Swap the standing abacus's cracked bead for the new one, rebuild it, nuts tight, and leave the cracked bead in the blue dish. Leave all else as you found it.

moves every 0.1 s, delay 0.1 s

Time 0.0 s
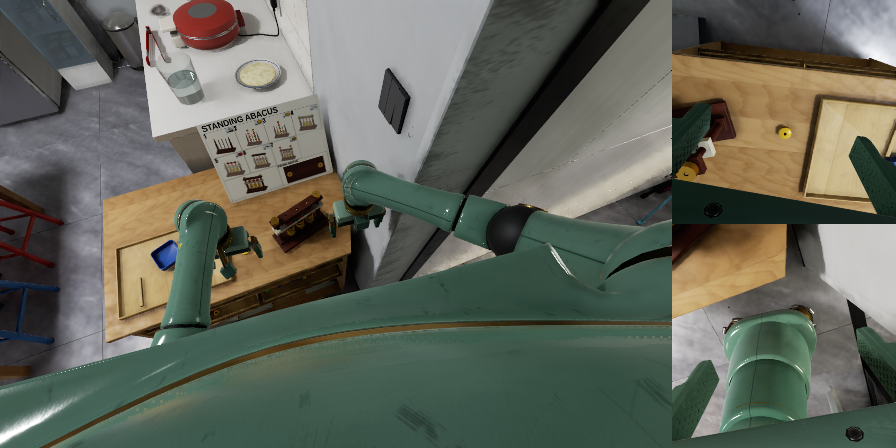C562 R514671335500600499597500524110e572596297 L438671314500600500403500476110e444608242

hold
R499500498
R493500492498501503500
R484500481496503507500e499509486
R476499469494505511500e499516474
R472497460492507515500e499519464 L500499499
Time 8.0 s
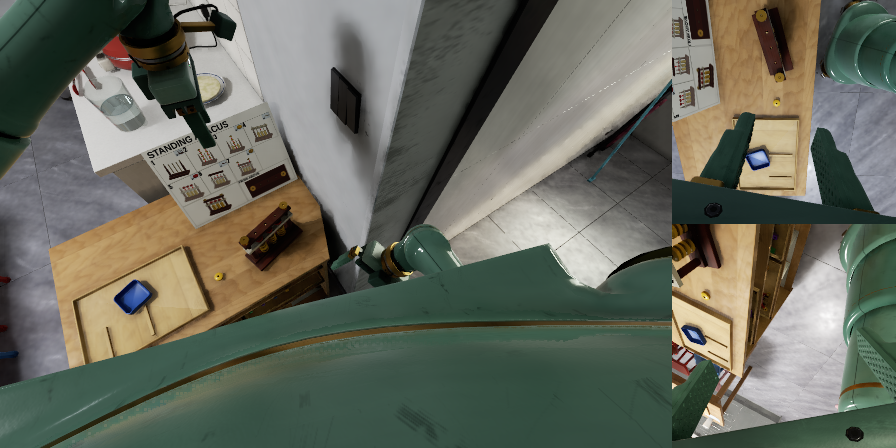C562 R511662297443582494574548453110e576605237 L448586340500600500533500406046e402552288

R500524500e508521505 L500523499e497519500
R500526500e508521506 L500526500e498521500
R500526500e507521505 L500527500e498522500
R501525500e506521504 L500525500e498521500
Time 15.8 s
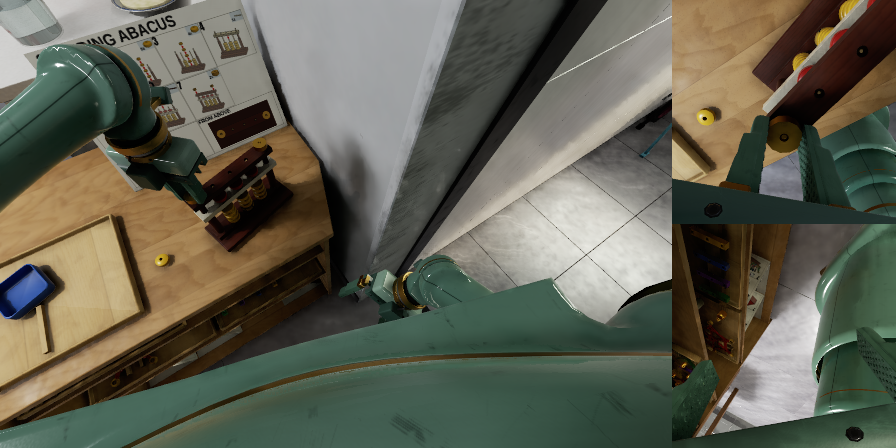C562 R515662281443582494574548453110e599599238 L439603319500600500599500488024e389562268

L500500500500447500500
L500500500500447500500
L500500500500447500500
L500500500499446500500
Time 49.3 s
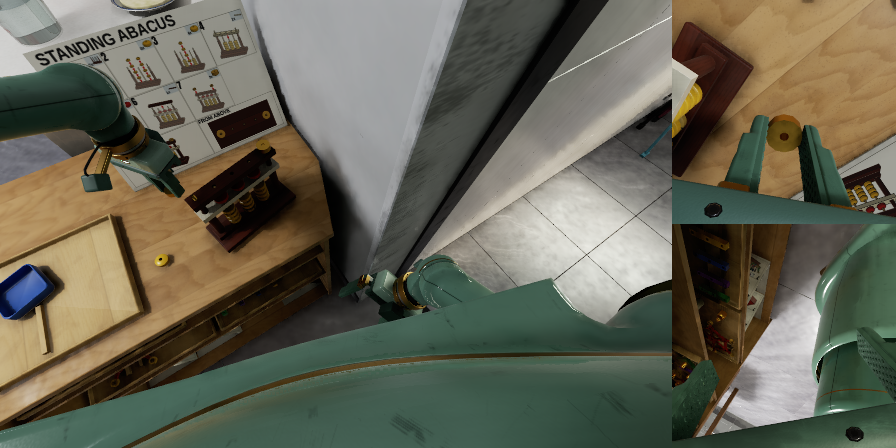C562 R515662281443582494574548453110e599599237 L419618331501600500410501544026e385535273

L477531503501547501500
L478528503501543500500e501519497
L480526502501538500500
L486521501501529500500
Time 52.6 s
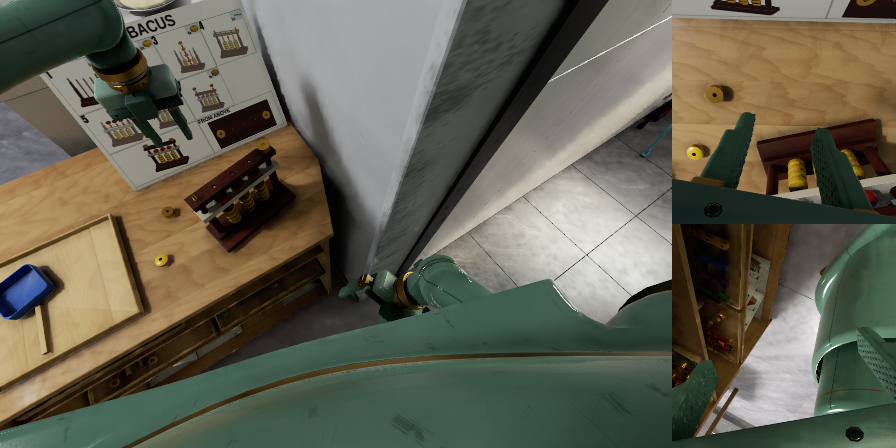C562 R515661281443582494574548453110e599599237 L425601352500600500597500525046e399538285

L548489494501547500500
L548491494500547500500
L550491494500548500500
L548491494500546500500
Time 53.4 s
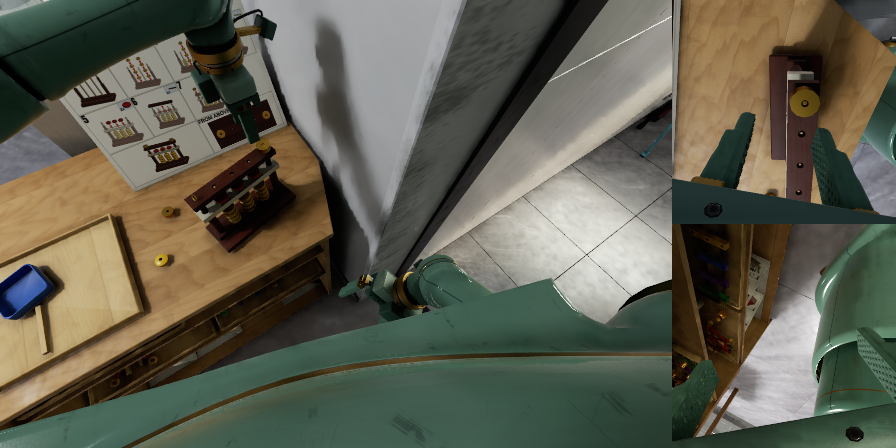C562 R515662281443582494574548453110e599599237 L463593348500600500549500413046e416539293

L512498498500511500500
hold
L500499500500500500500
hold
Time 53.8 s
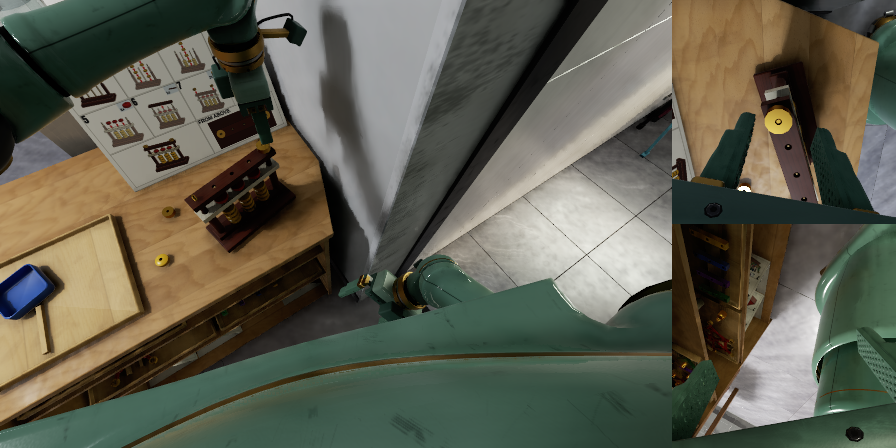C562 R515662281443582494574548453110e599599237 L469592347500600500530500405046e420539294

L500500500
L498502499500503499500
L497504499500507499500
L497507500500510500500e499513498
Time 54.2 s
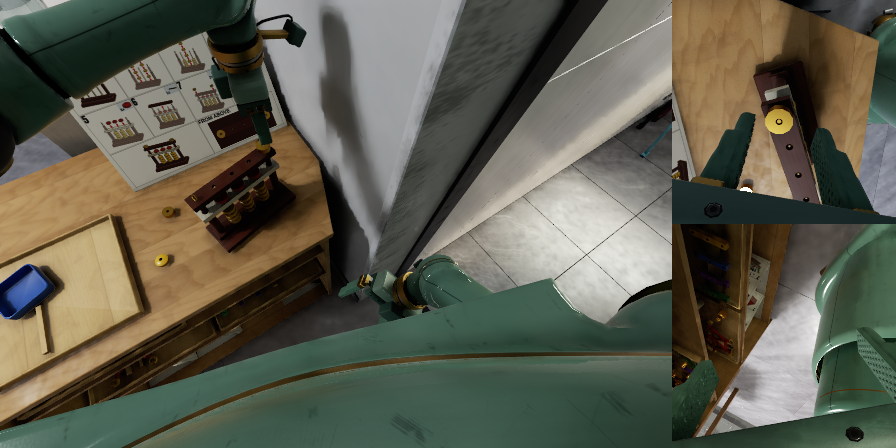C562 R515662281443582494574548453110e599599237 L469593347500600500527500404046e419540294

L499508500500513500500e506534496
L499510499500515500500e516556492
L496511499501514500500e527563488
L496511499501512501500e535556486
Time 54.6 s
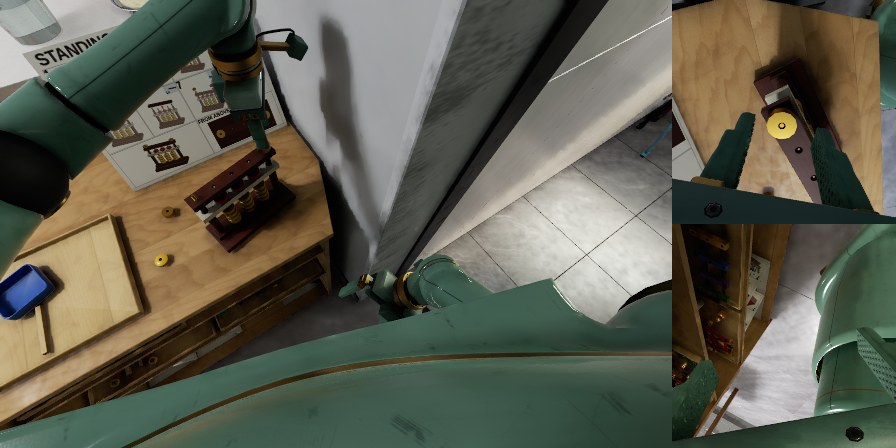C562 R515662281443582494574548453110e599599237 L468596347501600500508500400046e422552293

L496512500500509501500e538544486
L497514499500505501500e539535487
L498515497500502501500e531525488
L499509497e517513493
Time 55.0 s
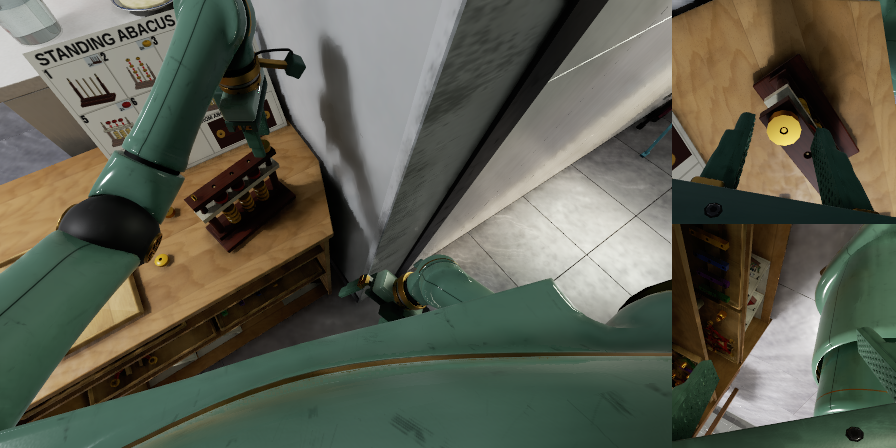C562 R515662281443582494574548453110e599599237 L467601347501600499497499400046e437572287

hold
L500500500500500501500
L500500500500500501460
L500500500500500501460
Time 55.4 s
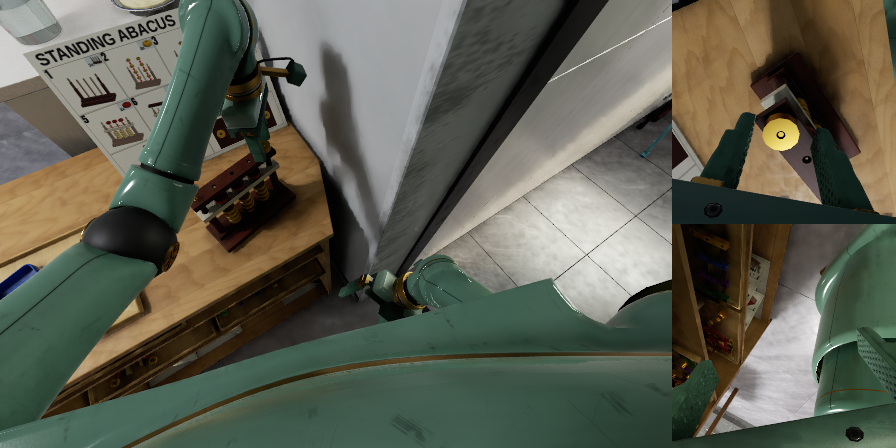C562 R515662281443582494574548453110e599599237 L467603346500600499497499400046e441576285

L500499500500500500466
hold
L500499501500496500500
L501499502501478500500e486492504
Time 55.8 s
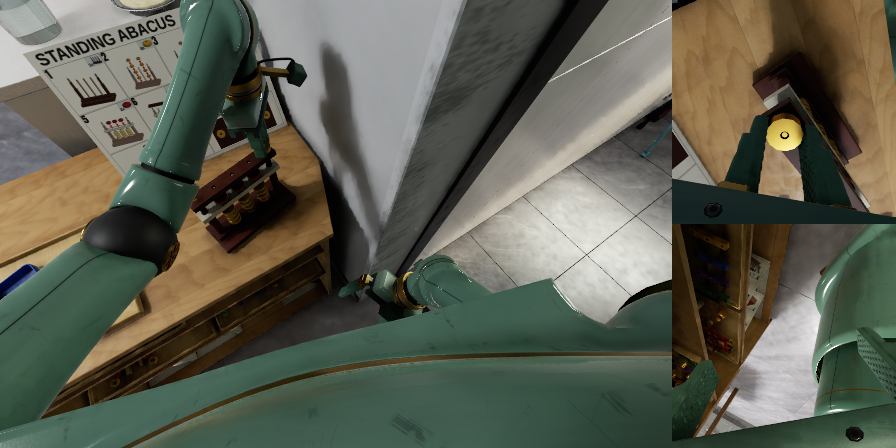C562 R515662281443582494574548453110e599599237 L467603347500600499497499400026e441575285

L501499502501461500500e472485507
L500499500500469500500
L500499500500486500500
hold
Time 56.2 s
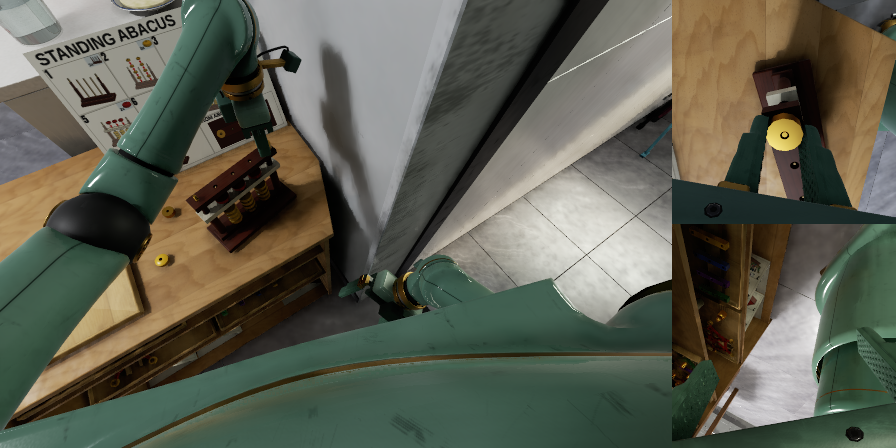C562 R515662281443582494574548453110e599599237 L467603347500600500536500407026e434571287

hold
L500499500500478499500e487491503
L500499500500456500500
L500499500500447500500
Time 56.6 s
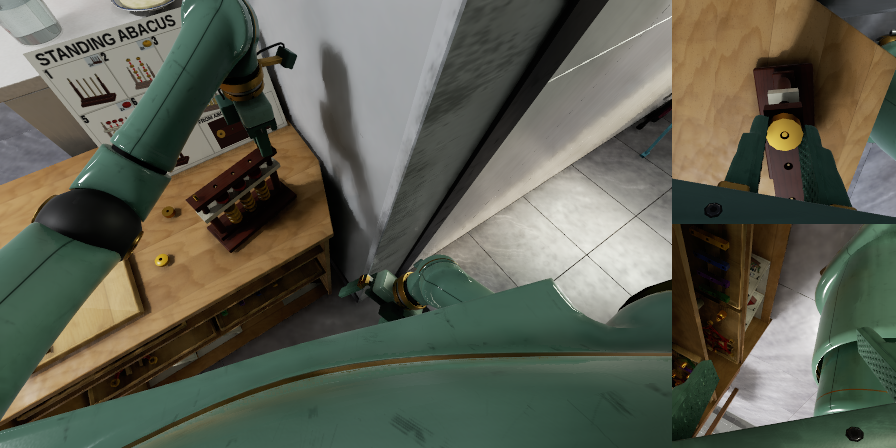C562 R515662281443582494574548453110e599599237 L467603347500600500555500416026e432570287

L500499499500446500500
L500499499500447500500
L500499500500446500500
L499499500500446500500
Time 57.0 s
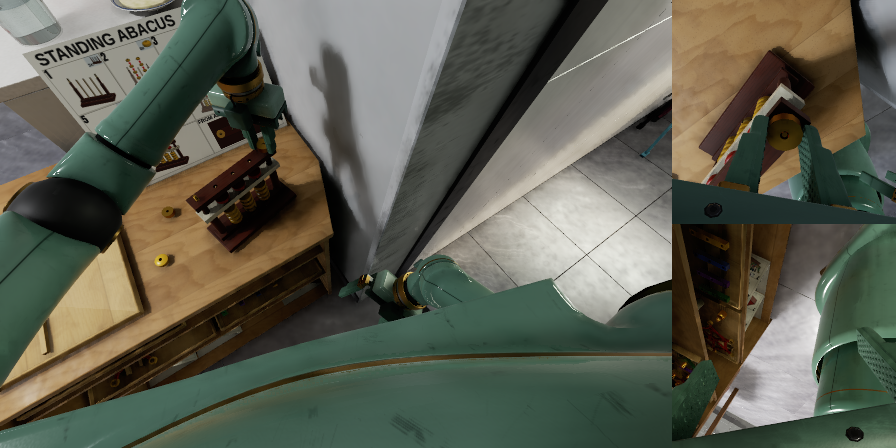C562 R515662281443582494574548453110e599599237 L467603347500600500598500479026e428566289

L499499500500446500500e496495501
L500499499499447500500
L500499499499446500500
L499499499499446500500
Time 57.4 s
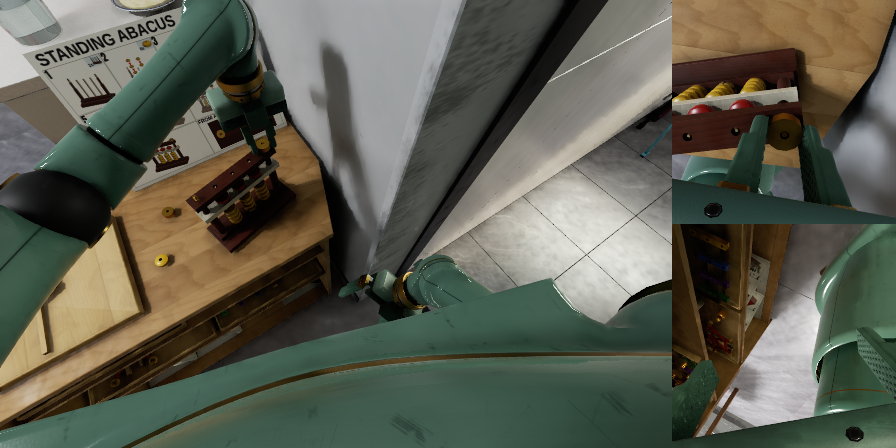C562 R515662281443582494574548453110e599599237 L467603347500600500584500554026e426564289

L498499499499446500500
L498500499499446500500
L499500499499445500500e497495502
L500499499499445500500
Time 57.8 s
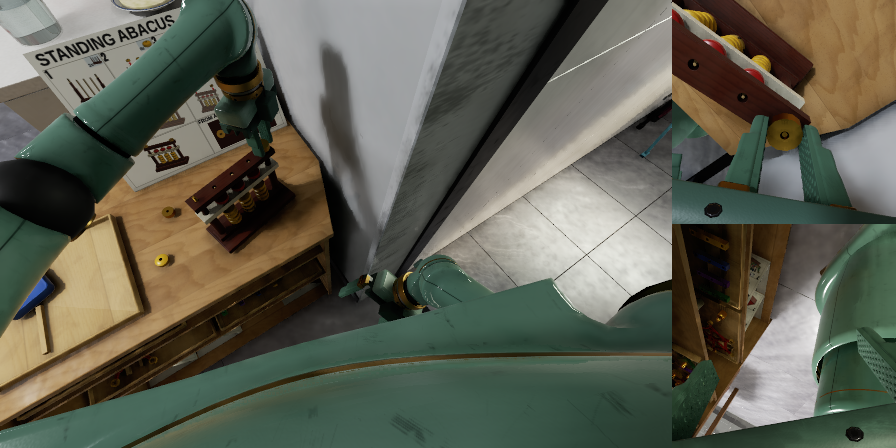C562 R515662281443582494574548453110e599599237 L467603347501600500522500598026e423561290

L499499499499446501500
L499499499499446500500
L499499498499446500500
L499500498499447500500
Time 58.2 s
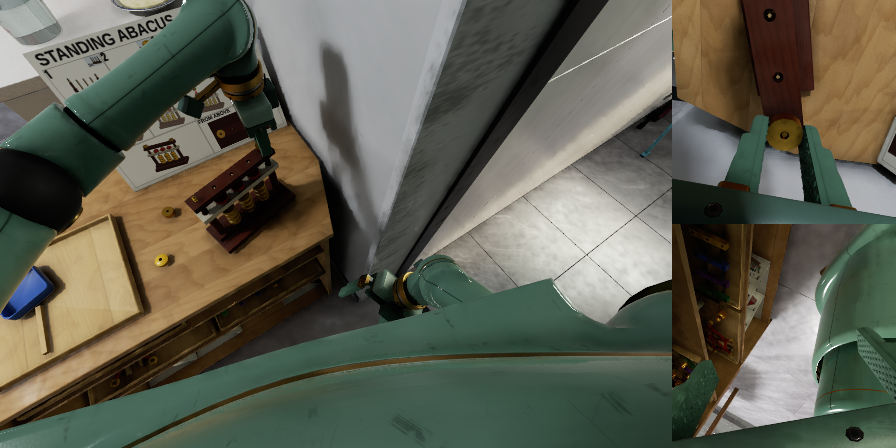C562 R515662281443582494574548453110e599599237 L467603347500600500446500584026e422558291

L499500499499447500500
L499500499499446500500e498494501
L499500499499446500500
L499500499499446500500
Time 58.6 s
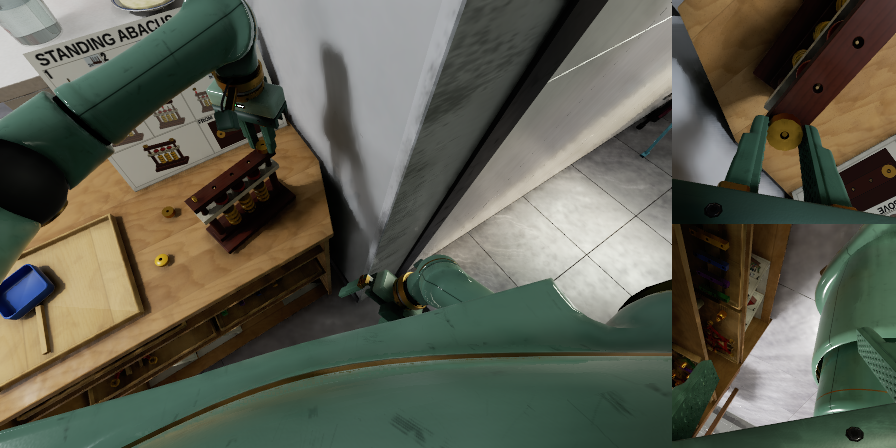C562 R515662281443582494574548453110e599599237 L467603347500600500403500522026e420554292

L500499499499446499500
L500500499499445499500
L500500499500445500500
L501500499500447500500
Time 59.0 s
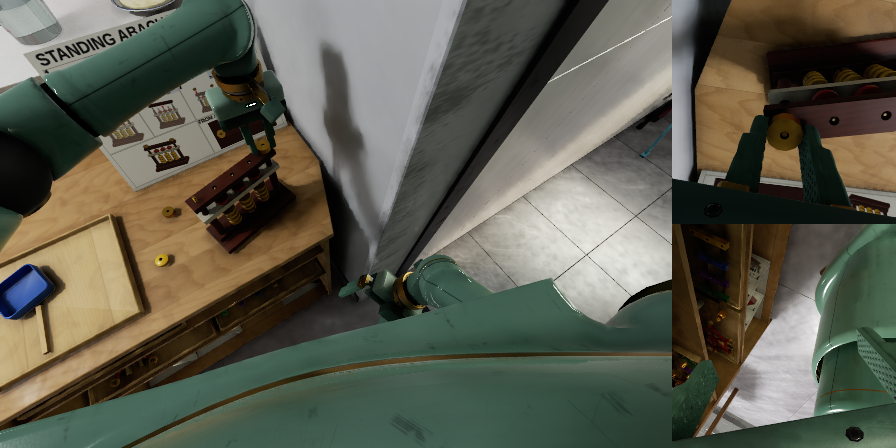C562 R515662281443582494574548453110e599599238 L467603347500600500415500447026e419551292

L501500500500446500500
L501500500500446500500e499494501
L502500500500449500500
L503500500500460499500e499478504
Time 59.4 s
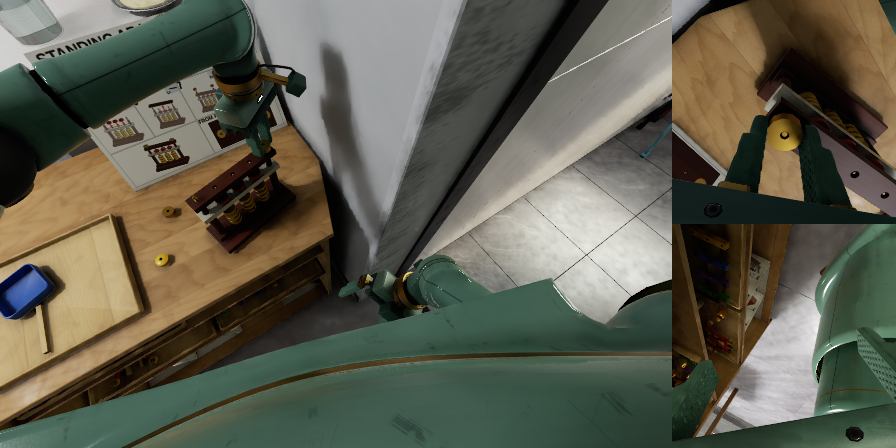C562 R515662281443582494574548453110e599599238 L467603347500600500477500403026e418547293

L504500499500473499500e501452506
L503500499500478499500e509437506
L501500499499479500500e521440505
L500500500499480500500e527449502
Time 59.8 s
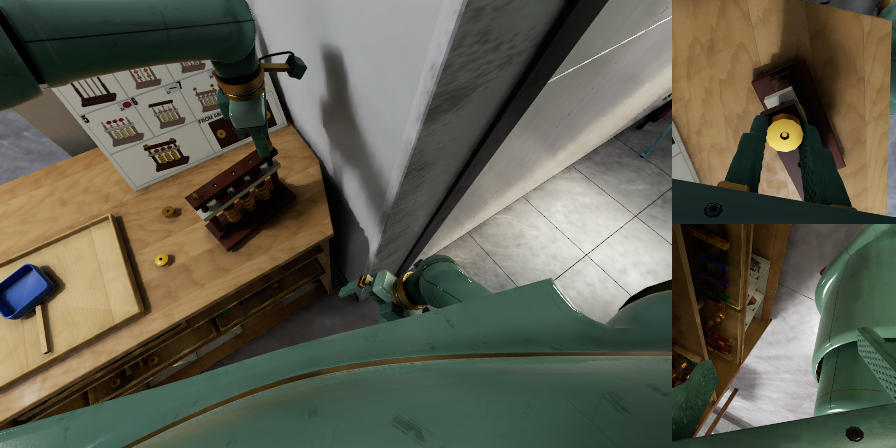C562 R515662281443582494574548453110e599599238 L467603347501600500518500402026e420530295

L499500501500485500500e522467501
hold
L500499500
hold
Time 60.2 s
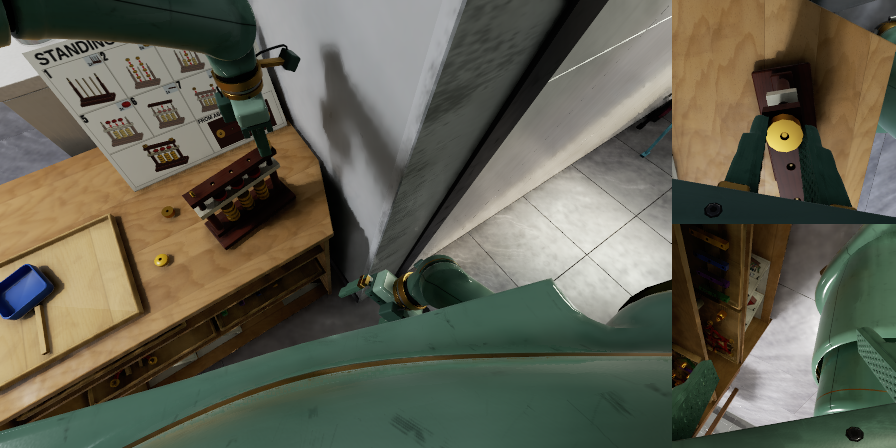C562 R515661281443582494574548453110e599598237 L467603347501600500535499406026e427515295

L501499500500500501514
L500499500500500501512
L500499500
hold
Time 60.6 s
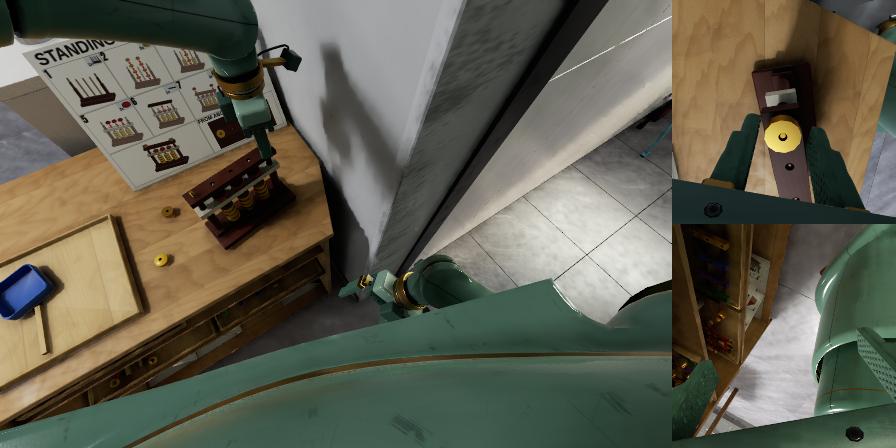C562 R515661281443582494574548453110e599598237 L467603347500600500535500406038e428515295

L500500500500501500500
L500500499500517500500
L500499499500539500500
L500499500501553500500
L499500500501557500500
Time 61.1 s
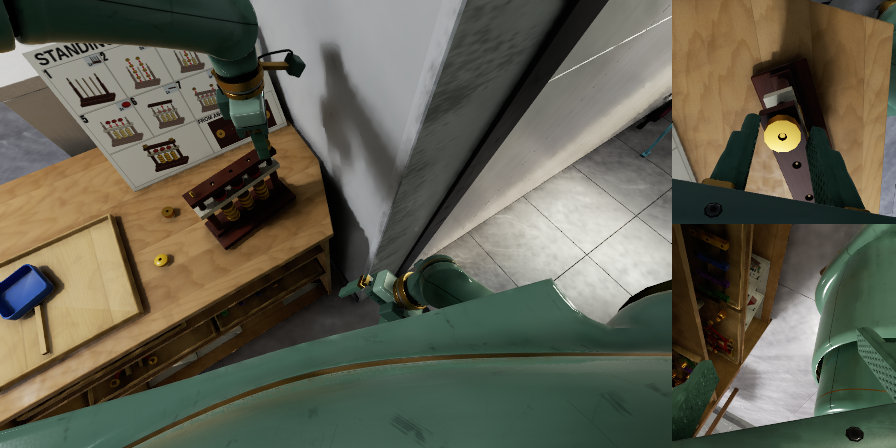C562 R515661281443582494574548453110e599598237 L467603347500600500509500400038e426517295

L500500500500558500500e492513499
L500500500500558500500
L500500500500557500500
L500500499500557500500
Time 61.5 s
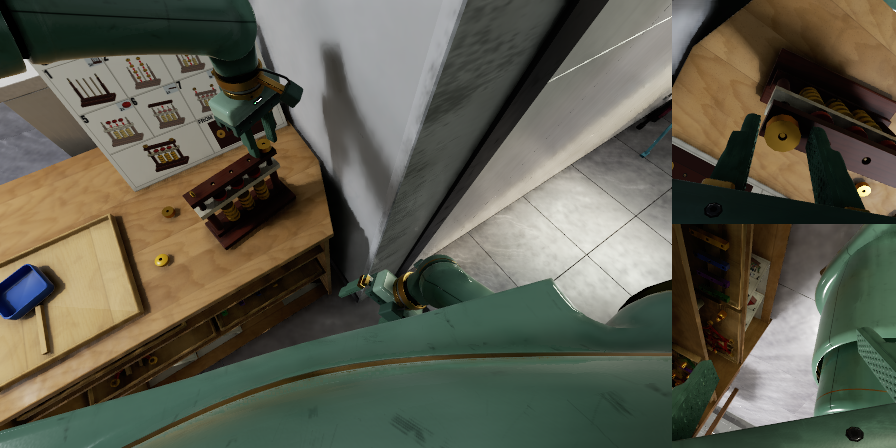C562 R515662281443582494574548453110e599599237 L467603347500600500433500426038e422524295

L500500500500558500500
L500500500501557500500
L500500499501558500500e496511499
L500500499500558500500
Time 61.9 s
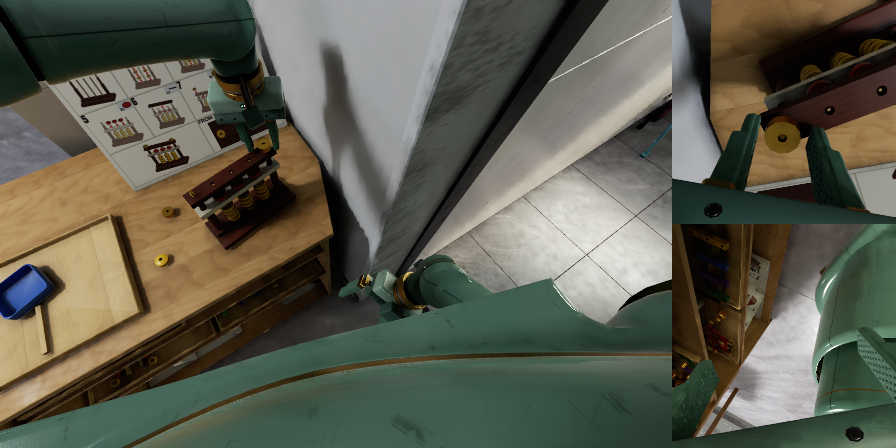C562 R515662281443582494574548453110e599599237 L467603347500600500400500500038e420530295

L500500500500557500500
L500500500500556500500
L500500500500557500500
L500500499500557500500
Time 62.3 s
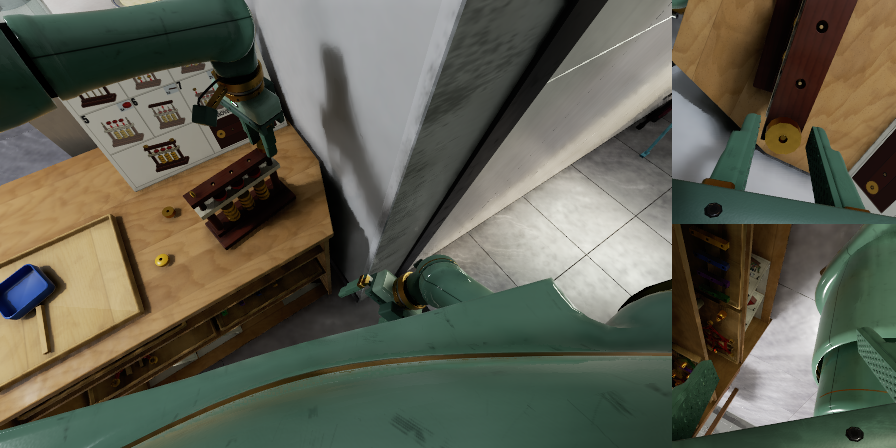C562 R515662281443582494574548453110e599599237 L467603347500600500433500574038e418535294

L500500499501558500500
L500499499501557500500
L500499500501557500500e499508499
L500500500500556500500
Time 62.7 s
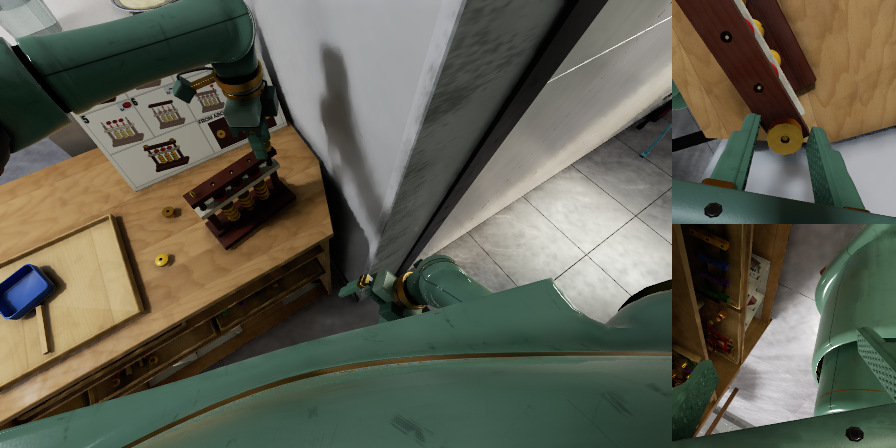C562 R515662281443582494574548453110e599599238 L467603347500600500511500599038e418541294

L500500500500556500500
L500500500501558500500
L500500499501558500500
L500500499500557500500
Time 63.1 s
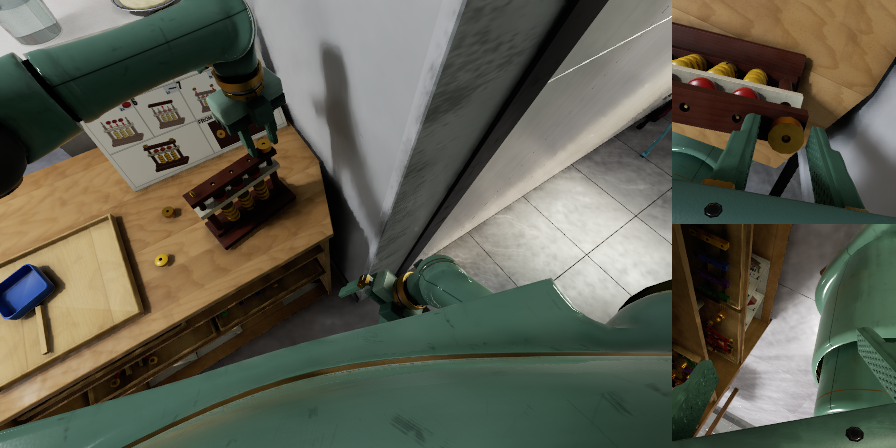C562 R515662281443582494574548453110e599599237 L467603347500600500580500559038e418545293

L500500500500557500500
L500500500501558500500
L500499500501557500500
L500499499500557500500
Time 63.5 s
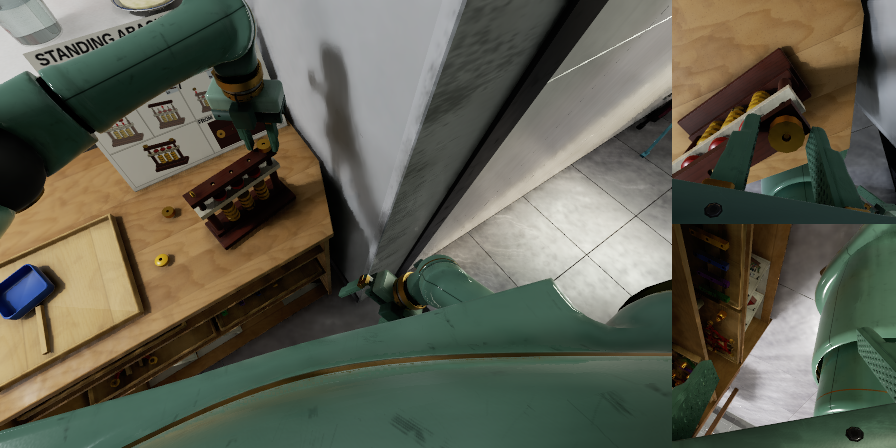C562 R515662281443582494574548453110e599599237 L467603347500600500598500480038e419550292

L500500499500557500500
L500500500500557500500
L500500500500545500500
L500500500500529500500
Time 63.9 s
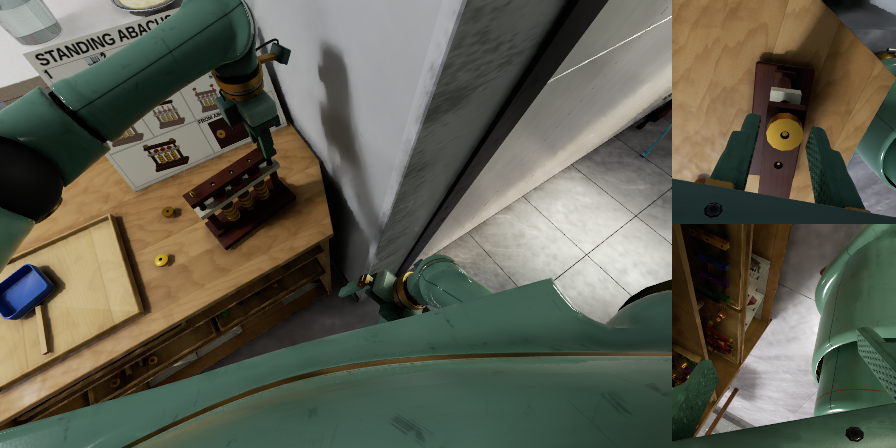C562 R515662281443582494574548453110e599599237 L467603347500600500552500414038e420554292

L500500499500519500500
L502499499501517500500e508517496
L503498500501517500500e526542490
L501499500500516500500e549556485
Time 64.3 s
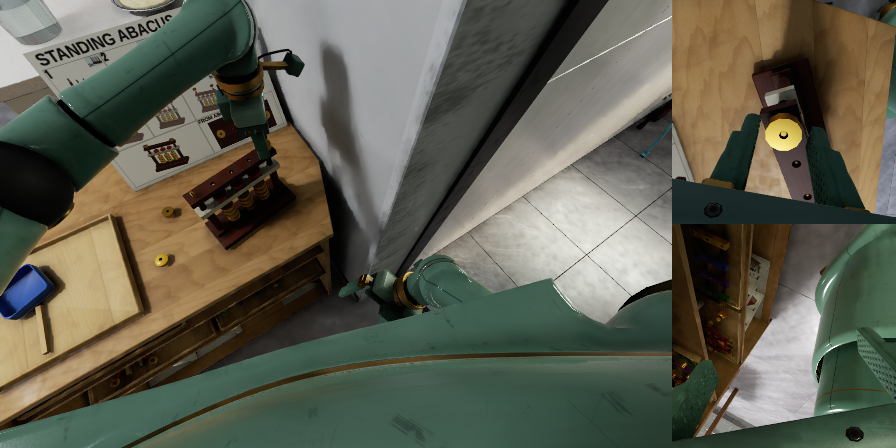C562 R515662281443582494574548453110e599599237 L467603347500600500518500402038e422557291

L497502498499515500500e554548483
L496503497499510501500e539527488
Le518510494
hold
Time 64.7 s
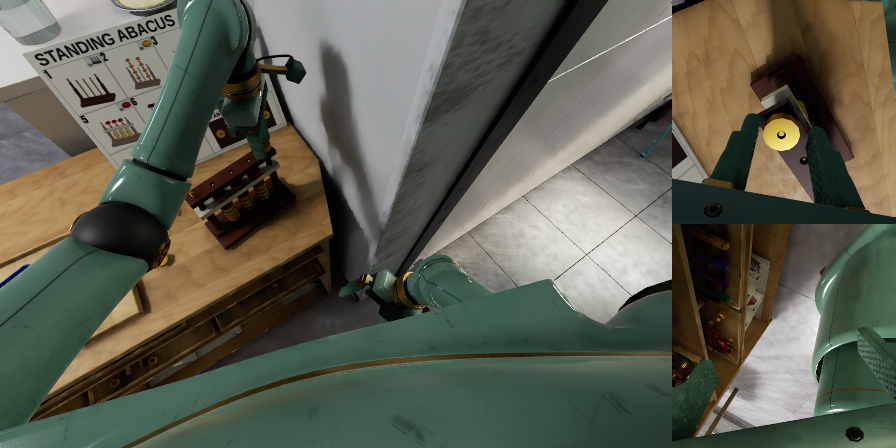C562 R515662281443582494574548453110e599599237 L467603347501600499498499400038e439575285

hold
hold
hold
hold
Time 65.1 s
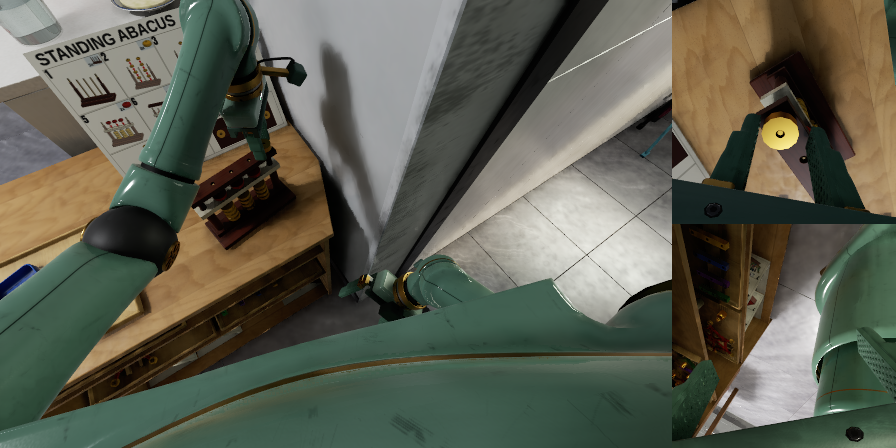C562 R515662281443582494574548453110e599599237 L467603347500600499497499400038e441575285

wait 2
L501500500500497500500
L501500501501493500500e497498501
L502499502501491500500
L501499502500492500500e495496502
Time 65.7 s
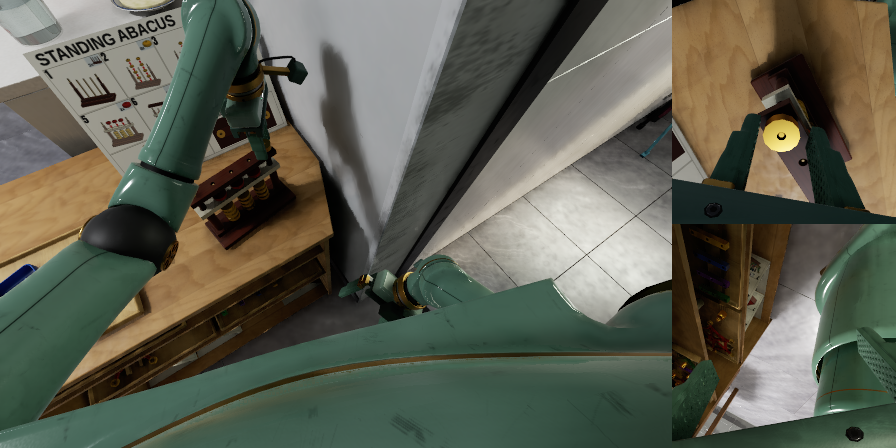C562 R515662281443582494574548453110e599599237 L467603347500600500504500400038e440575285

L501500500500495500500
L500500500
hold
L500499500500500500462
